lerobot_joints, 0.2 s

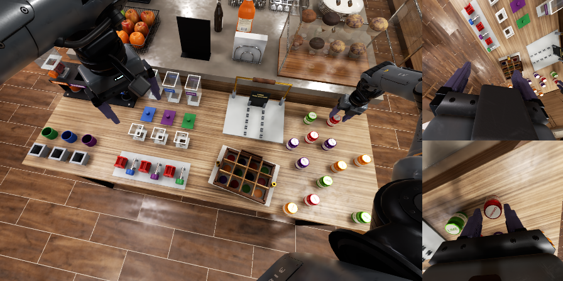R joints 53 80 -108 47 -40 29 -49, 223 -792 826, 0 0 -100, -86 -51 0, 49. L joints 127 -6 -114 70 -78 44 163, 508 -49 1244, 0 0 -100, 0 -100 0, 94. Torso joints 736. Base. Camera 207 -36 1605, 32 -24 -91, -60 -80 0
{"right_j1.pos": 52.5, "right_j2.pos": 80.3, "right_j3.pos": -108.3, "right_j4.pos": 47.3, "right_j5.pos": -40.1, "right_j6.pos": 28.9, "right_j7.pos": -49.2, "right_grip.pos": 52, "left_j1.pos": 127.2, "left_j2.pos": -6.4, "left_j3.pos": -113.9, "left_j4.pos": 69.7, "left_j5.pos": -77.8, "left_j6.pos": 44.2, "left_j7.pos": 162.9, "left_grip.pos": 100, "t1.pos": 735.7, "forward.pos": 0.0, "left.pos": 0.0, "turn_left.pos": 0.0}

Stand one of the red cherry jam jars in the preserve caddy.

{"right_j1.pos": 50.7, "right_j2.pos": 78.9, "right_j3.pos": -108.4, "right_j4.pos": 45.6, "right_j5.pos": -38.3, "right_j6.pos": 29.8, "right_j7.pos": -48.1, "right_grip.pos": 52, "left_j1.pos": 127.2, "left_j2.pos": -6.4, "left_j3.pos": -113.9, "left_j4.pos": 69.7, "left_j5.pos": -77.8, "left_j6.pos": 44.2, "left_j7.pos": 162.9, "left_grip.pos": 100, "t1.pos": 735.7, "forward.pos": 0.0, "left.pos": 0.1, "turn_left.pos": 0.0}
